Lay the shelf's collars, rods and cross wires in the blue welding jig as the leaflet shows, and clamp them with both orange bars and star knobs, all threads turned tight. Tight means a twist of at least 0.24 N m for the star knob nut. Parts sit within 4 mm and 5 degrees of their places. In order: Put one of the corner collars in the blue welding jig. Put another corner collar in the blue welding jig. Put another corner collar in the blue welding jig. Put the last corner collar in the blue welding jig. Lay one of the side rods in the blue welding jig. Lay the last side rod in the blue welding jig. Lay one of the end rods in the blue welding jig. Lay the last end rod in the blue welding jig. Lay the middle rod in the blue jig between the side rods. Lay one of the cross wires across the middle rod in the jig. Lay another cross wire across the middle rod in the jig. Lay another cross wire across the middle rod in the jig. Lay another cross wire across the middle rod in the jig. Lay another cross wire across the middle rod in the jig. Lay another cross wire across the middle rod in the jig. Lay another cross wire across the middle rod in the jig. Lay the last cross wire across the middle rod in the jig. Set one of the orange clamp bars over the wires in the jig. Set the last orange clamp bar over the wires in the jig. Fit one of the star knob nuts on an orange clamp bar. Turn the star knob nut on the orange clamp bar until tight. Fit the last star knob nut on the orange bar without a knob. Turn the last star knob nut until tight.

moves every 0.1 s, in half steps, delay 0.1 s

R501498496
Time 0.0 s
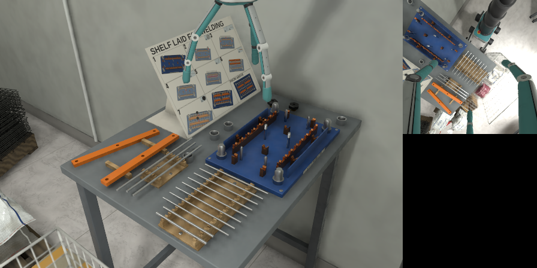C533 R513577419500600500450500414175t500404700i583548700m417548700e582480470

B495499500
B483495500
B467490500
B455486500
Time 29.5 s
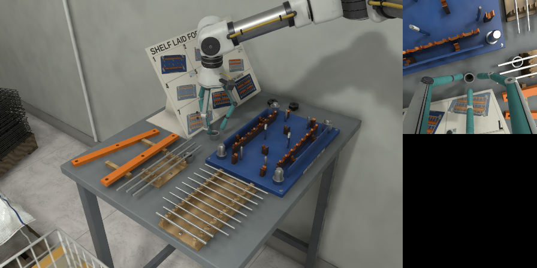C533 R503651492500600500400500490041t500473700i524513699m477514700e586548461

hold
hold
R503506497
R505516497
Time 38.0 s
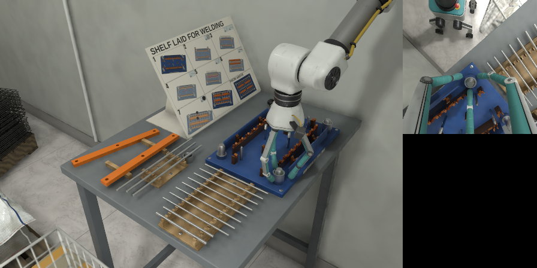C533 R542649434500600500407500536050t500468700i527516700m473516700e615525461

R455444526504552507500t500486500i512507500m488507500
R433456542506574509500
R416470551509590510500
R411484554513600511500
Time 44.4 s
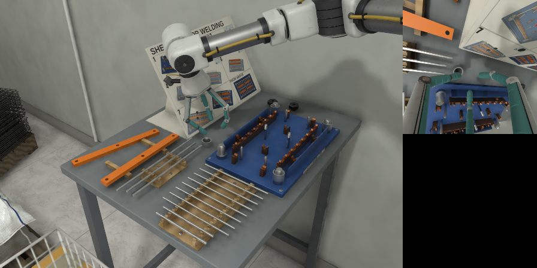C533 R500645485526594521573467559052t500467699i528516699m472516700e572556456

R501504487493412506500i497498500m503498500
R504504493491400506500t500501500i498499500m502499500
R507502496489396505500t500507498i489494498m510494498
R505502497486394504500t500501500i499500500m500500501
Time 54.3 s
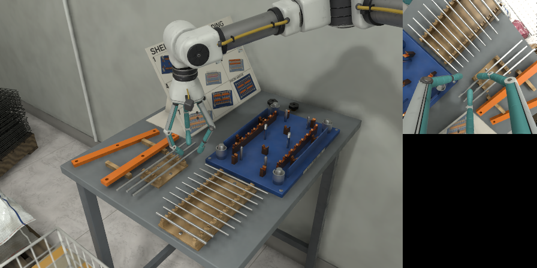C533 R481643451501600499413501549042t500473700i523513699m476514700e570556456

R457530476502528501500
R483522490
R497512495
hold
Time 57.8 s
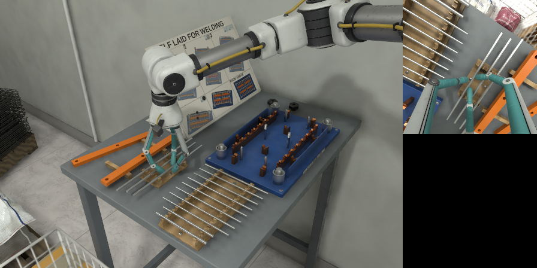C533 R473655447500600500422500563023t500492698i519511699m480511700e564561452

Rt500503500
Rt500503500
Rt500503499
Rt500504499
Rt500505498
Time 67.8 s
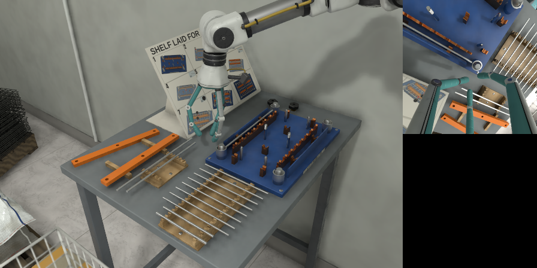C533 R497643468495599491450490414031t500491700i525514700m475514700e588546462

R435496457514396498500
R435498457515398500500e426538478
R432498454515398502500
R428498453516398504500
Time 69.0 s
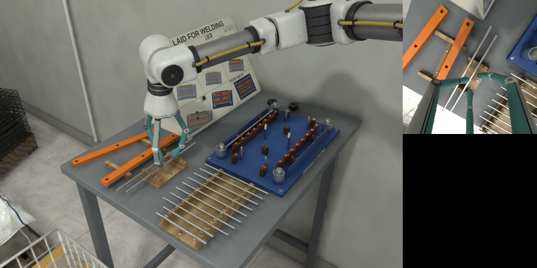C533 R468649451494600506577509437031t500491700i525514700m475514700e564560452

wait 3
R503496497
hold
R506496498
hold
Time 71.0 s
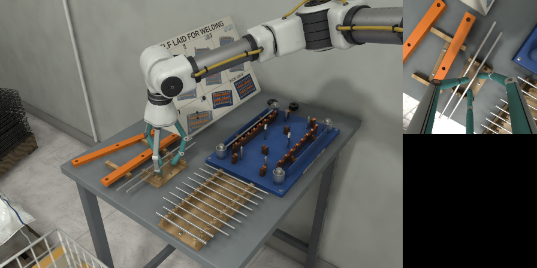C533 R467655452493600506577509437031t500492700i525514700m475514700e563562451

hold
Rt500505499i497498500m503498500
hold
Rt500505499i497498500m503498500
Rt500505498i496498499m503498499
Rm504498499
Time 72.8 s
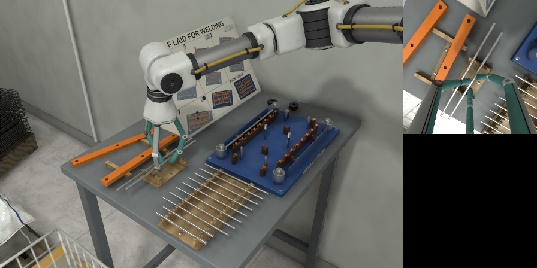C533 R467650452493600506577509437021t500497698i520512700m480512700e564561452

R555432506497500495500
R585446511494500493500
R621464518491500490500
R644478522490500486500
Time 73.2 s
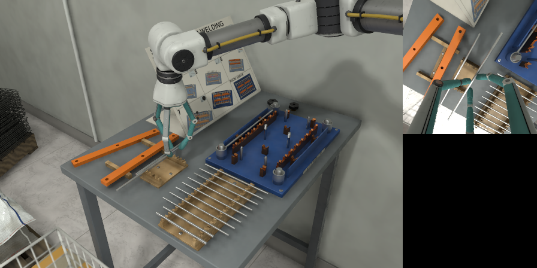C533 R480641453496600503577505436021t500497698i520512700m480512700e574554457

R659490524488500485500
R661494524487500483500
R661496524485500483500
R661496524485500481500
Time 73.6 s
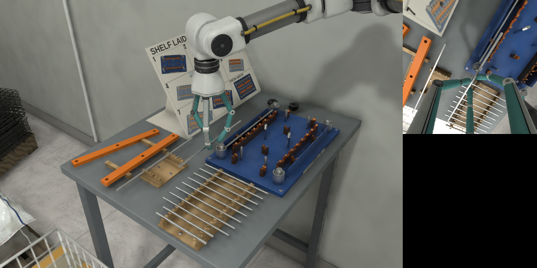C533 R507640457505600496577493437021t500497698i520512700m480512700e593542462

R661498524485500481500e590438503
R661498524485500481500e586446498
R661498524485500483500
R661498524487500483500
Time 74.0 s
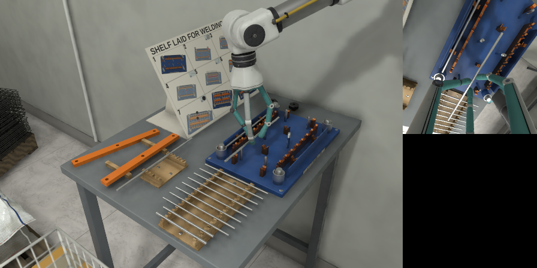C533 R536640461515598487576480438021t500497698i520512700m480512700e609531462

R654504522490500484500
R641512519491500488500
R607524513494500491500
R568530509494500493500
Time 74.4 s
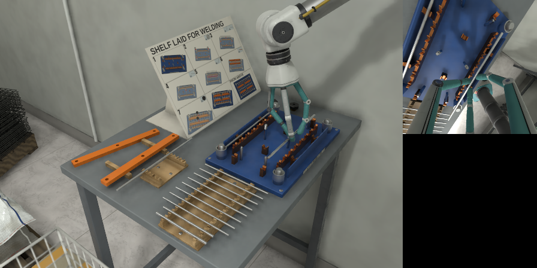C533 R560642464522596482574471439021t500497698i520512700m480512700e621522459

R534524504
R513512501
R504502499
hold
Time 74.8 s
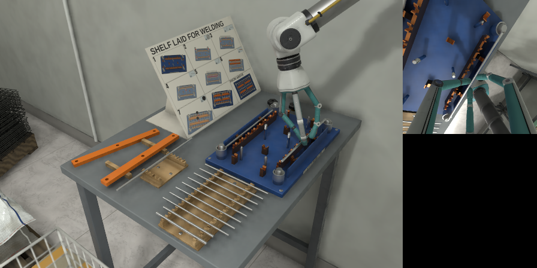C533 R565645464524595480573469440021t500497698i520512700m480512700e620522459

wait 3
R499498498
hold
R497498497
R499498496
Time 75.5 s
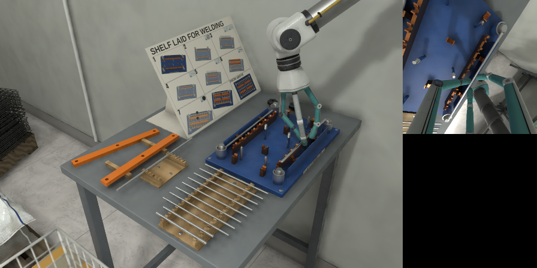C533 R564646465524595480573469440021t500497698i520512700m480512700e620522459

hold
hold
R501502498502500501500
R503508495
R503512495
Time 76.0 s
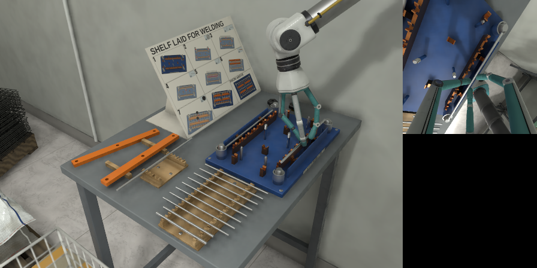C533 R564646464524595481574469440021t500497698i520512700m480512700e620522459

R501512498502500499500
R502510499
R499506498
R501502498
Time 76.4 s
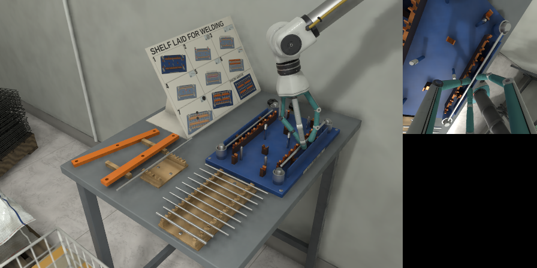C533 R565649464524595481573470439021t500497698i520512700m480512700e619523460

hold
hold
hold
Rt500496501i502501500m498501500
hold
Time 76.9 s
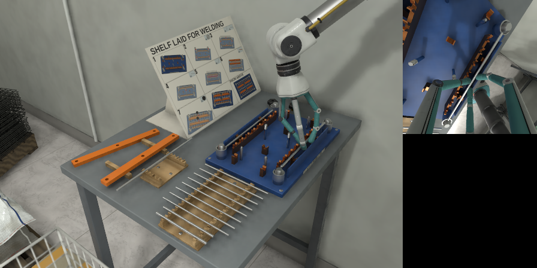C533 R565649464524595481573470439022t500496698i520512700m479512700e619523460

Rt500496501
Rt500497501i502501500m498501500
Ri502501500m498501500
Rt500497501i502501500m498501500
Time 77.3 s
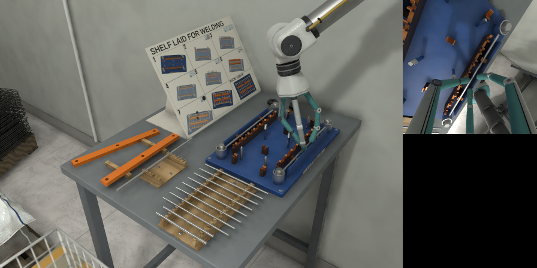C533 R565649464524595481573470439028t500493699i523514700m477514700e619523460

Rt500498500
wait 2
Rt500499500
hold
Rt500498501
hold
R499496498t500497501
R495482497500502500500
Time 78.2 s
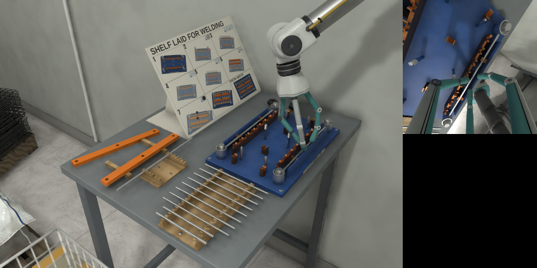C533 R565649464524595482574470439030t500492699i524514700m476514700e619522460

R486466495500506500500
R466456480502514501500t500499500e504506501
R446456458503522503500t500501500i501500500
R418464432505536505500
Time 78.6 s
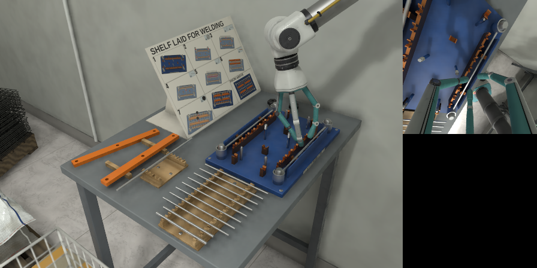C533 R559643462521596481569471434031t500490700i524514700m476514700e620522459

R401476412508550506500
R389486399510562508500
R386494395510570508500
R387496391512576507500
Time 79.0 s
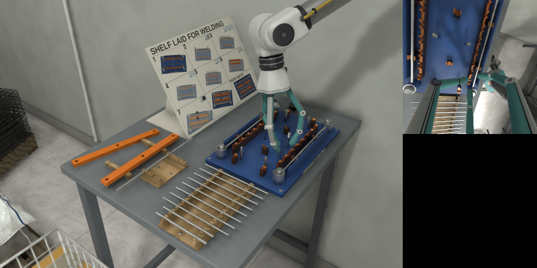C533 R540640447512598481545478414031t500491700i525514700m476514700e614526461

R387498391514580507500
R386498389516582504500
R386498389516582504500
R384498390515580502500
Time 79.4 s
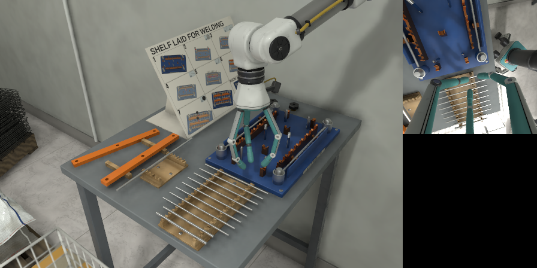C533 R520640429502599487501487401031t500491700i525514700m476514700e601536463

R384498390515578500500
R382498390514574498500
R385502392512570497500e359592458
R396512401510558497500
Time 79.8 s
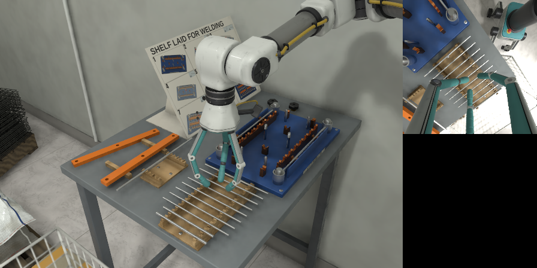C533 R499641411499600495458495409031t500491700i525514700m476514700e579553459

R412524416508546498500
R441536441506532498500
R466542465504522499500
R488530485
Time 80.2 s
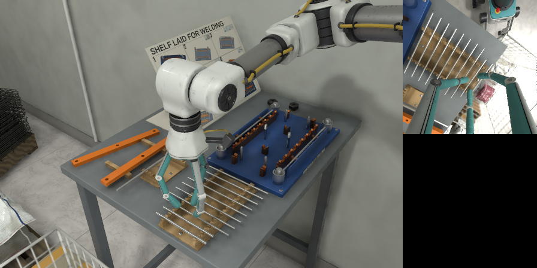C533 R486646400501600499439500421031t500491700i525514700m476514700e562563451

hold
R501502498
hold
hold
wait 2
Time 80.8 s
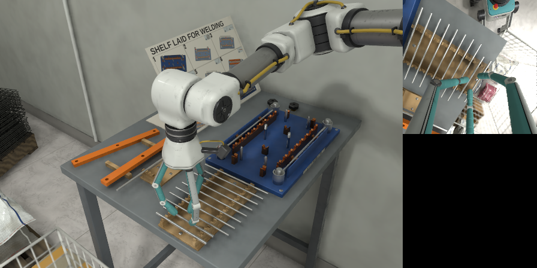C533 R486648399500600500437500422031t500491700i525514700m476514700e561564450

R504496499
hold
R504498499
R504498499
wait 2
R500506500
R500516500502502499500
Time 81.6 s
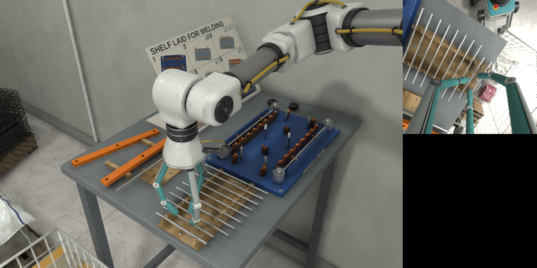C533 R486648400500600500437500422031t500491700i525514700m476514700e562564450

R500526500
R501528498
R501522498
R501516498
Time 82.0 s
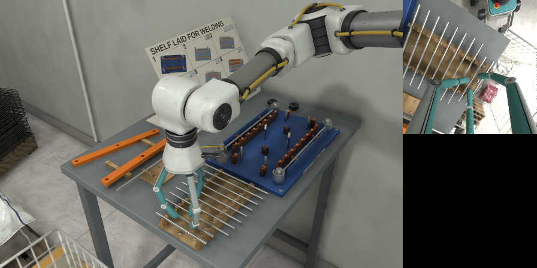C533 R486653400501600500436501423031t500491700i525514700m476514700e561566450

hold
R501502498
hold
Ri500500499
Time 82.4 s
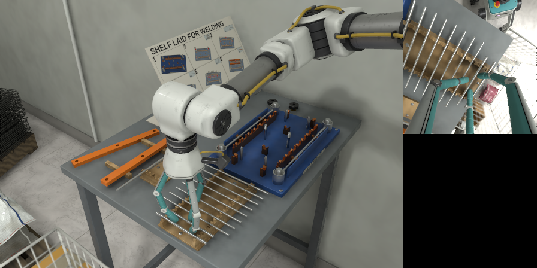C533 R486655400501600500436501423031t500491700i524514700m476514700e561566449

hold
Rt500505499i497498500m503498500
Rt500505498i498499500
Rt500505498
Rt500505498i497498500m503498499
Rt500505498m504498499
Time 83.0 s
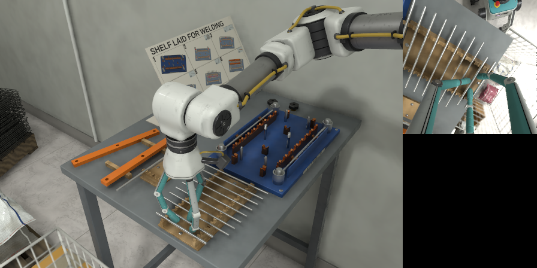C533 R486655400501600500436501423024t500496698i523513699m478513700e561566449

Rm504497499
Rt500505498i497498500
Ri497497499m502496499
Ri497496499m502495499
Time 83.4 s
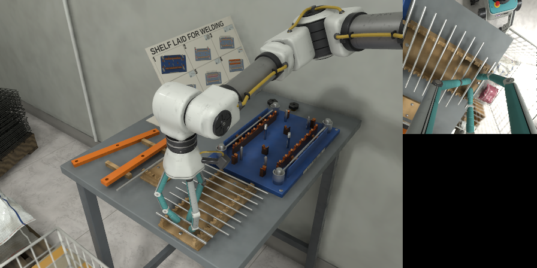C533 R486655400501600500436501423021t500497697i520513700m480513700e561566449

Ri498495499
hold
hold
R501484498
R502468499
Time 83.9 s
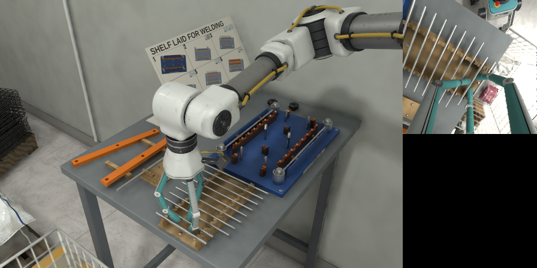C533 R486655400501600500436501423021t500497698i520512700m480512700e561566449

R504454501
R510450508
R528458528
R545468552
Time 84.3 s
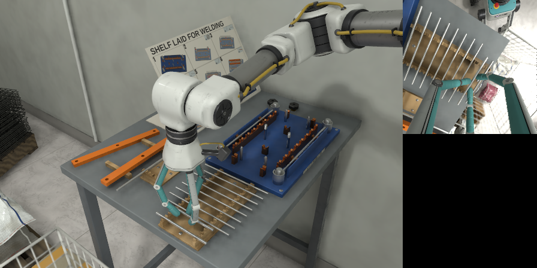C533 R486648401500600500436500423021t500497698i520512700m480512700e563563451

R569480581
R584488600
R593492612
R596494615
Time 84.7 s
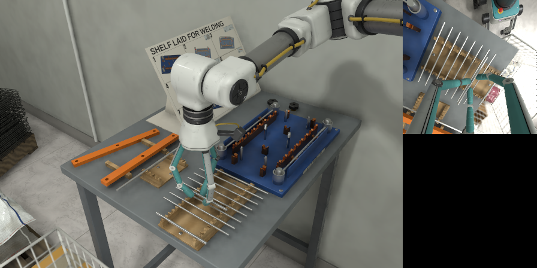C533 R498645415500600500436500423021t500497698i520512700m480512700e579553459

R596496615
R596498615
R593498610
R586502601e590432503
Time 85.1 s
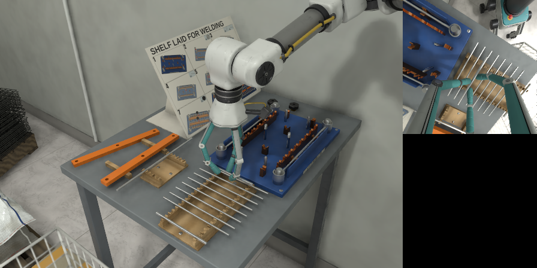C533 R514645435500600500436500423020t500497698i520512700m480512700e598538463

R566508580500500500500
R547514554
R526510528
hold
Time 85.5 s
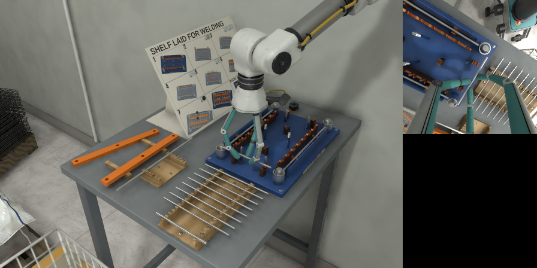C533 R525647448500600500437500423020t500497698i520512700m480512700e606532462

hold
R501498498
hold
hold
hold
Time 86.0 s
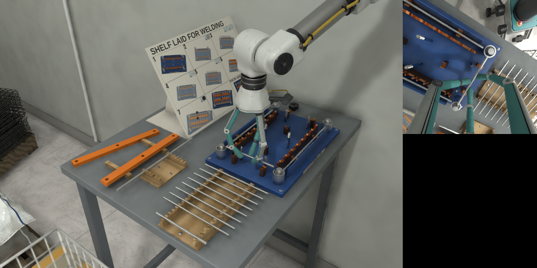C533 R526647449500600500436500423020t500497698i520512700m480512700e607532462

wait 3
R499504496
R499512496
R501518498
R502520499501500502500
R501516498
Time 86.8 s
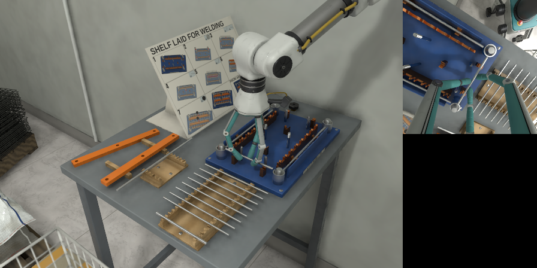C533 R525650449500600500436500423020t500497698i520512700m480512700e605533462

R501510496
R503504497
hold
R503500497
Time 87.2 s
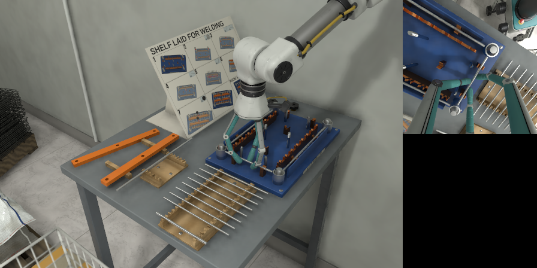C533 R525652449500600500436500423020t500497698i520511700m480512699e605533463

hold
hold
Rt500495502i502501500m498501500
hold
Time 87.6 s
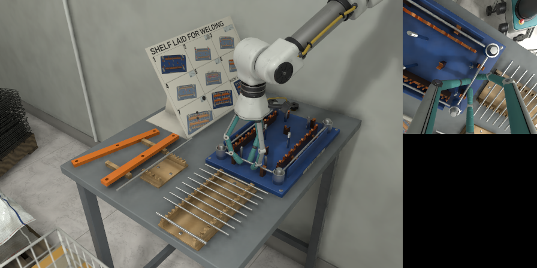C533 R525652449500600500436500423020t500497698i520511700m480512699e605533463

Rt500495502
Rt500497501i502501500m498501500
Rt500498500i502501500m497501500
Rt500500499i502501500m497501500
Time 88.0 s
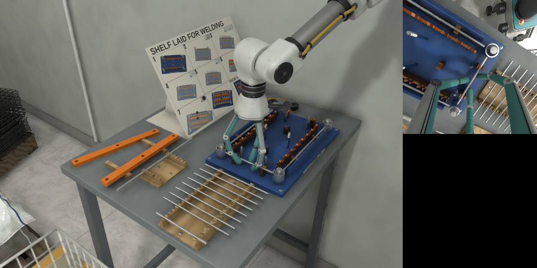C533 R525652449500600500437500423028t500491700i522513700m478513700e605533463

Ri502501500m498501500
Rt500501500
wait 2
R498482494
R493470487
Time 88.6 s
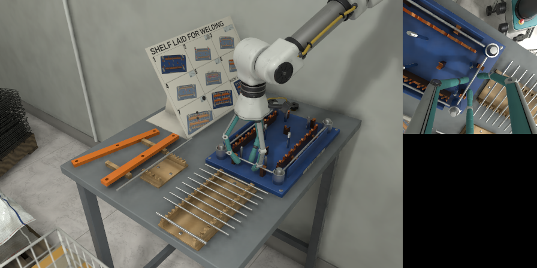C533 R525652449500600500436500423031t500491700i525514700m475514700e605533462

R474462463
R452468436
R430478405
R412486386
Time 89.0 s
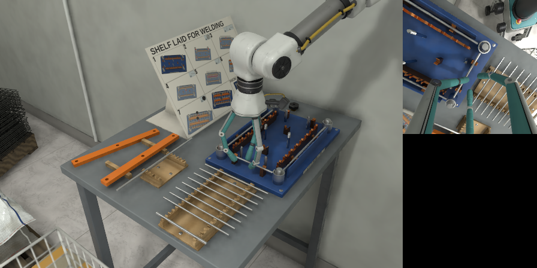C533 R520647442499600500437500423031t500491700i525514700m475514700e600537463

R404492376
R401494373499500498500
R402496371
R403496373e379580455
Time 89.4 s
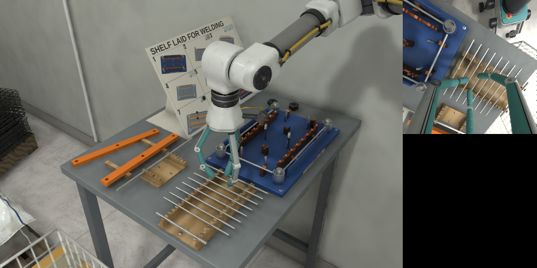C533 R503646422500600500437500423031t500491700i525514700m475514700e581552460

R407500375e383568448
R412502385e390554444
R430508407e415546450
R452510434
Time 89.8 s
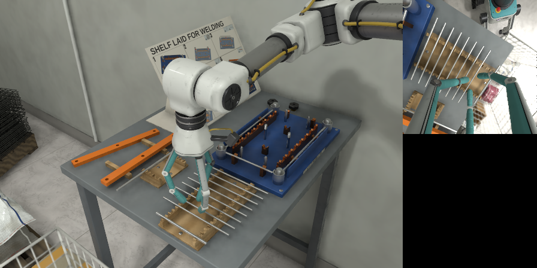C533 R487646402501600500436500423031t500491700i525514700m475514700e561563450

R476510465
R492504486
hold
hold
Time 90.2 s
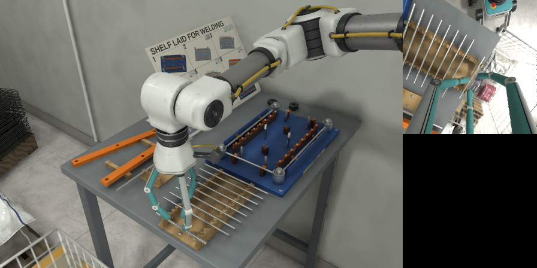C533 R482648395501600500436500423031t500491700i525514700m475514700e557566447

hold
hold
hold
R504498499
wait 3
